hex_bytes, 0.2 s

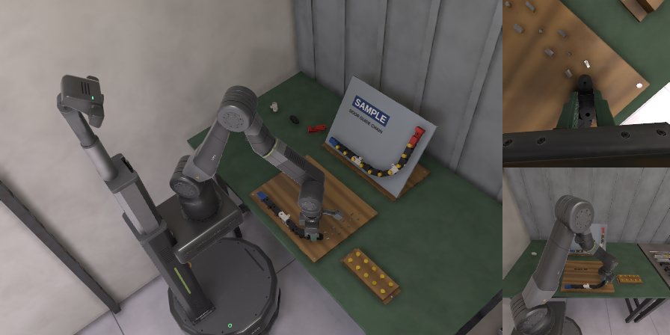R 18 1358 819, 0 100 0, -17 0 -99, 21. Base. Camera 1393, -12 76 64, 99 15 0

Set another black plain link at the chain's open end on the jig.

7FF7FF80F800800800B10800800800
